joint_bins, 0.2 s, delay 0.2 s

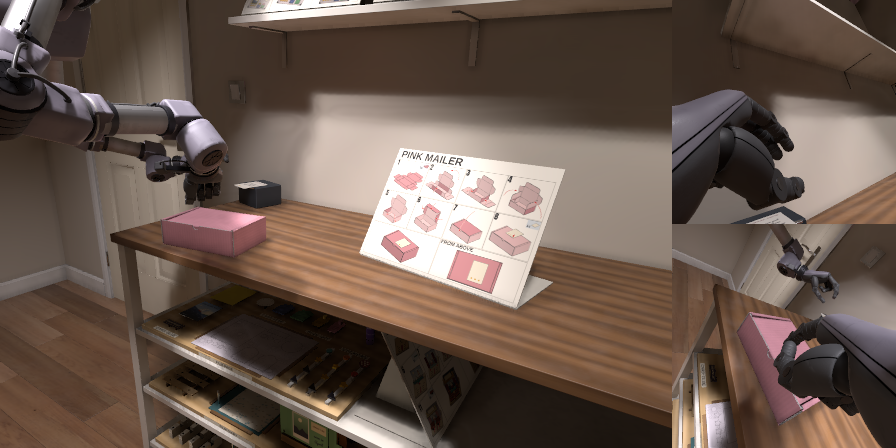R joints -36 44 130 77 -57 -63, 241 -241 938, 5 20 -98, 25 95 21, 0, tips 33 78 95, 26 110 121, 5 40 64, -11 38 59, -27 36 55. L joints -10 25 82 156 -43 -113, 470 228 959, 69 -61 -39, -51 -2 -86, 29, tips 15 -25 125, 22 -69 125, 5 -69 125, -11 -40 66, -27 -38 59. Torso joints 673. Base. Camera -50 -1245 1217, 53 80 -29, 83 -55 2

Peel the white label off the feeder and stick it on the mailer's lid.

128 129 128 128 128 128 0 128 128 128 128 128 128 128 128 128 128 128 128 128 128 128 128 128 128 128 128 128 77 128 128 128 128 128 128 128 128 128 128 128 128 128 128 128 128 129 126 130
